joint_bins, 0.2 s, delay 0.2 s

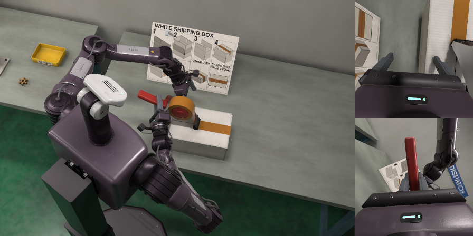R joints 18 31 -74 114 31 -5 -46, 442 103 236, 71 69 13, 17 -35 92, 22. L joints 88 27 -105 75 -47 11 -102, 605 39 127, 17 -43 -89, -90 -43 4, 110. Torso joints 821. Base. Camera -321 -554 1639, 44 32 -84, 62 -79 3

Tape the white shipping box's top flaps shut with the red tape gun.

125 110 122 120 134 126 115 0 128 128 128 128 128 128 128 254 128 128 128 128
